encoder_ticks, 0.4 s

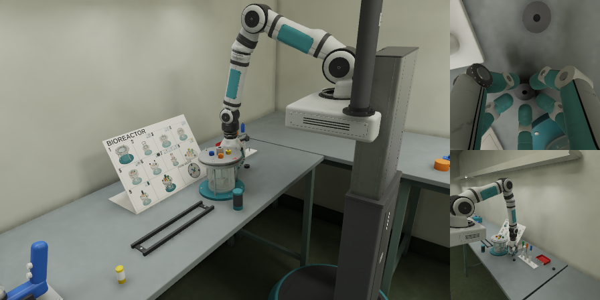R joints -8 57 109 -1 13 -103, 506 65 28, 0 0 -100, -38 93 0, 31, tips 0 -24 145, 22 -7 144, 13 18 145, -13 19 144, -22 -7 144. Torso joints 859. Base. Camera -311 1147 673, 57 -73 -38, -79 -61 -4
1953,2699,3293,2038,2200,877,31,0,-24,145,22,-7,144,13,18,145,-13,19,144,-22,-7,144,859,0,0,2048

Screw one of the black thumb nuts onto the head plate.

1950,2717,3282,2031,2191,887,40,0,-28,147,27,-9,147,16,23,147,-17,22,146,-27,-9,146,859,0,0,2048
